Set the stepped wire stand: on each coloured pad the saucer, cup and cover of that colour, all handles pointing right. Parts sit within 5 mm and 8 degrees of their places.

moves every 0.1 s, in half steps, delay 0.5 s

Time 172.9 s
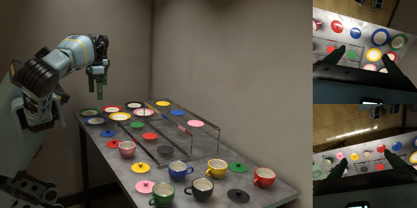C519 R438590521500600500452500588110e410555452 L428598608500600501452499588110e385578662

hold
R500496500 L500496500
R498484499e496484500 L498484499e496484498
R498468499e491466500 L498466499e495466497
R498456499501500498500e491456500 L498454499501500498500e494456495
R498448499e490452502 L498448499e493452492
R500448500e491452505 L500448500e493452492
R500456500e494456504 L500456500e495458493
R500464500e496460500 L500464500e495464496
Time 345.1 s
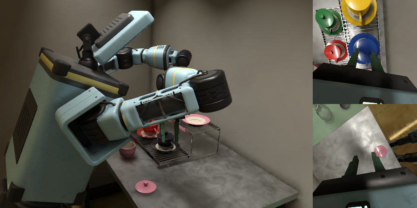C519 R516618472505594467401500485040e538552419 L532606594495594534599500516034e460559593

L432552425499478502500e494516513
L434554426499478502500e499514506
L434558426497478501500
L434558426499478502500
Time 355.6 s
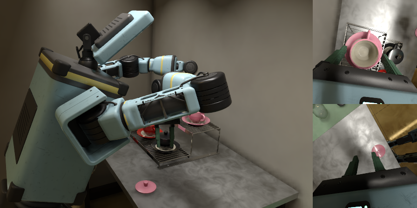C519 R509628474505594466401500485040e540556427 L554617559516594470412500453103e468568586

R476534508500502500500 L405488545506500505500
R489514504e498504514 L400492547509500504500e415478557
R497504501 L397494548511500505500
L398492546508500506500
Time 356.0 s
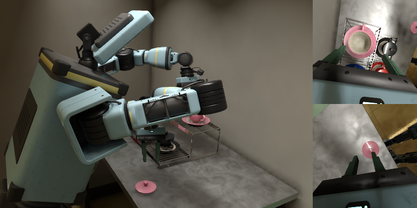C519 R496645478505594466401500486040e541565443 L543608565515595474412501453110e459560595

L400494547508500506500
L401492550508500506500
L398492551510500507500e410496530
L399494549510500507500e408498525
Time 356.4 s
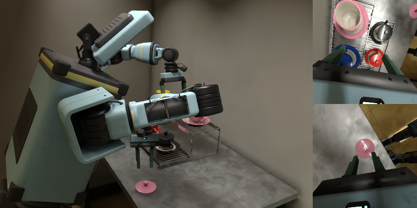C519 R493650479505594466401500487040e541568448 L521606575512597481412501453110e440556608

L399494549508500506500
L399492549508500506500
L401492550510500507500
L403492549510502507500
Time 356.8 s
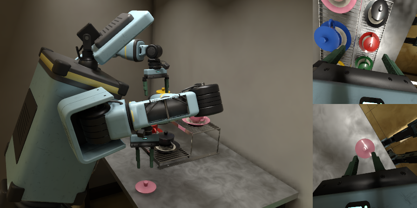C519 R493650479505594466401500487040e541568448 L499604585508599487412501453110e421556616

L409494545508502506500
L422494538506500505500
L439496530505500504500e444518497
L459496520505500504500
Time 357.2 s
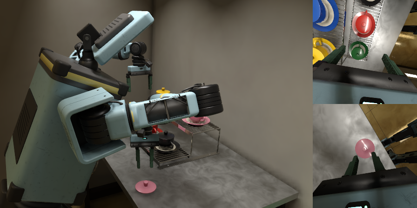C519 R493650479505594466401500487040e541568448 L477603596504600494412501453110e400559620

R500500500 L476498513
L488500506
L496500503
hold
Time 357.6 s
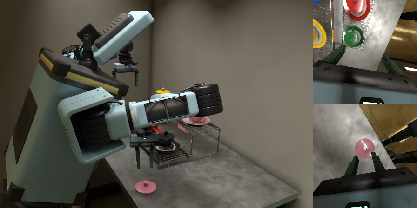C519 R493650479505594466401500487040e541568448 L459602604501600499412500453110e385565620

hold
R501506498
R501514494
R502526487502500501500
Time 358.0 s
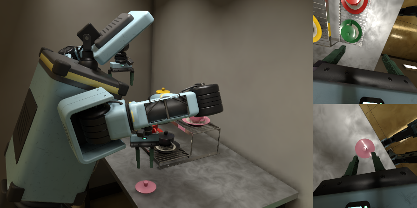C519 R493650479505594466401500487040e541568448 L456601606500600500412500453110e382566620

R503534484
R504540482
R503544484
R502538486
R502530487500500500460
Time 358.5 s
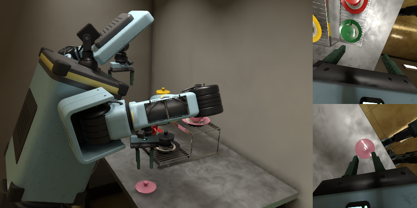C519 R493652478505594466401500486040e542570447 L456601606500600500412500453110e382566620

R502520492
R502512496
hold
hold
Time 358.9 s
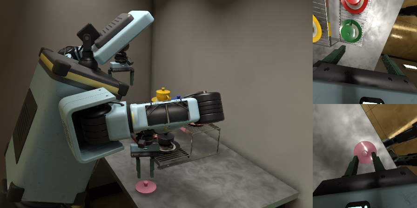C519 R494661474504594466401500486040e543576445 L456601606500600500412500453110e382566620

hold
R501498498
R502488501500498500500
R506474510502494501500e497472501
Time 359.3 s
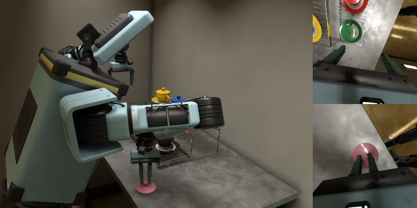C519 R494664473504594466401500486018e543578445 L456601606500600500412500453110e382566620

R511462519502488501500
R519452534503480504500
R527448544505474504500
R534450554505468504500
R538452560505464503500
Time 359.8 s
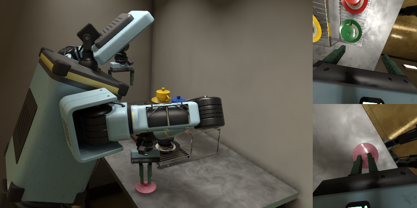C519 R494662473505594467401500485018e543575445 L456601606500600500412500453110e382566620

R540452564505464503500
R540452564505464503500
R539454561505462503500
R538452563505462503500e491474514
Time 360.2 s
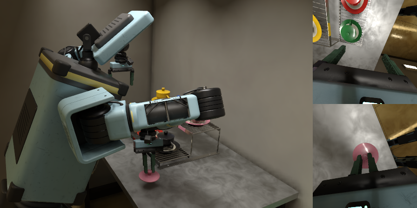C519 R499652481507595471405498469018e542568445 L456601606500600500412500453110e382566620

R538454563504462502500
R540452564503462499500
R541452562503462499500
R539452561503462499500
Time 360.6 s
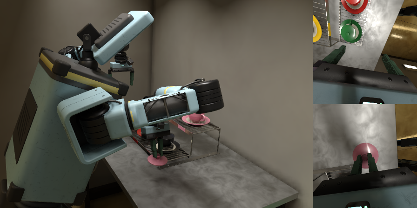C519 R508642495512597477417497444018e540562446 L456601606500600500412500453110e382566620

R539452561503462499500
R538452563502460496500e487480523 L500500500
R538454563502460496500
R538452563502462496500
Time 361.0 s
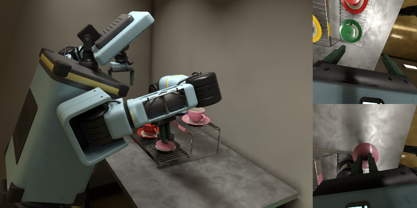C519 R516631509517597484437499423018e538558450 L456601606500600500412500453110e382567620

R539456561500462496500
R539452561501462494500
R538454563501462494500
R540456564501462494500e478486536
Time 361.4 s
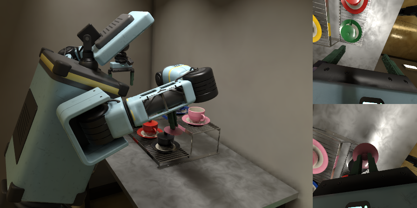C519 R525621523522597492462501407018e535555456 L456601606500600500412500453110e382566620

R538462563499462493500e478492536
R538468560500464491500e481502540
R534480554499468493500e482506538
R529488545499472493500
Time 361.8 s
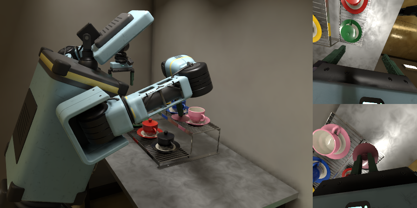C519 R534611537526597499490502400018e532554463 L456601606500600500412500453110e382566620

R520492532498480495500
R511494519500488496500
R505498509
hold
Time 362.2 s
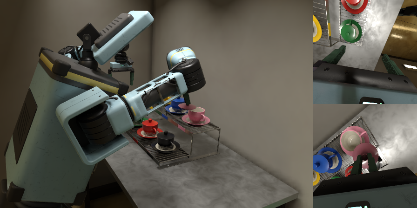C519 R542603551530595507518501402018e527554471 L456601606500600500412500453110e382566620

R500500500
hold
R502500501
R507504503
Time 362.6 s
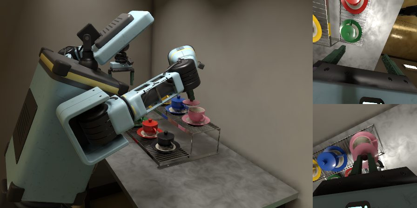C519 R546602557532594510531500405018e526554474 L456601606500600500412500453110e382566620

R514510507
R523520511
R529526514500498500500
R527530513
R520532510
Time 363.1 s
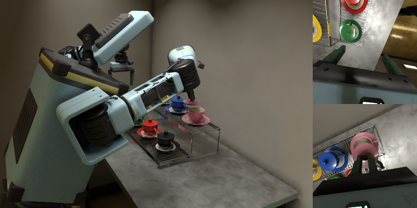C519 R546602557533594510531500405018e526555475 L456601606500600500412500453110e382566620

R509528504
R502518501
R501512498
R501508498500500500516
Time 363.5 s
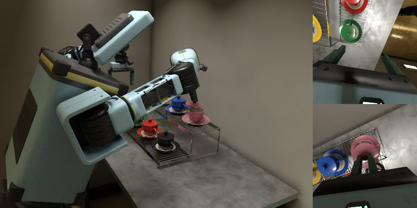C519 R551606560532594510531500405018e525559478 L456601606500600500412500453110e382566620

hold
hold
hold
hold
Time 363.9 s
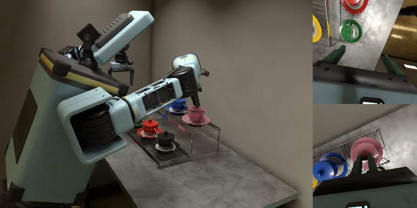C519 R553612561532594511531500405018e526562479 L456601606500600500412500453110e382566620

hold
R500492500
R500482500
R501472489e500476491
R505466476500502500540
R507460457500502500540
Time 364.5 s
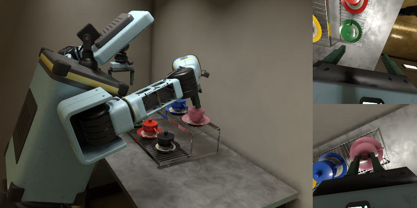C519 R553612561532594511531500405034e526562478 L456601606500600500412500453110e382566620

R510458438500500500540
R515462418502500501540
R517470404499500502540
R517474401499500502534e527478402
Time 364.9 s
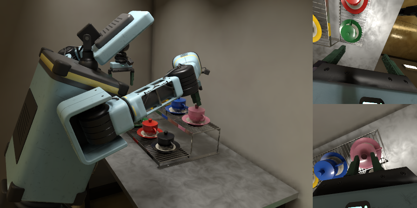C519 R554607558533594510531500405034e526558476 L456601606500600500412500453110e382566620

R516478403e521480406
R514480416
R512484433
R509490453
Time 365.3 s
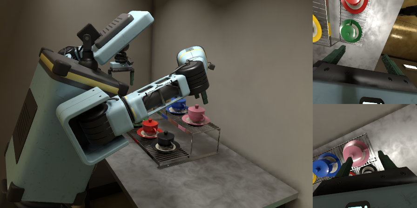C519 R557599541533594511531500405091e533553459 L456601606500600500412500453110e382566620

R505492471
R502496487
R500500496
hold
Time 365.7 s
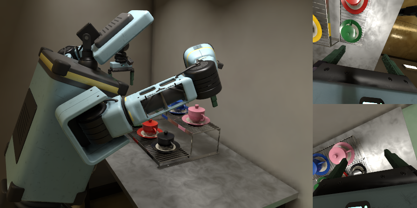C519 R560594523532594511531501405110e537550441 L456601606500600500412500453110e382566620

hold
hold
hold
hold
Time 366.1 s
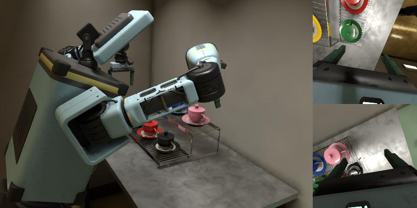C519 R561593519532594511531500405110e538550437 L456601606500600500412500453110e382566620

hold
hold
hold
hold
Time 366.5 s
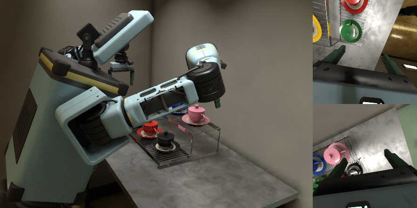C519 R561593519532594511531500405110e538550437 L456601606500600500412500453110e382566620

hold
hold
hold
hold
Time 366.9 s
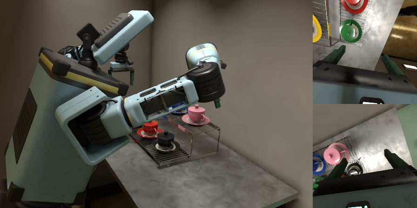C519 R561593519532594511531500405110e538550437 L456601606500600500412500453110e382566620

done
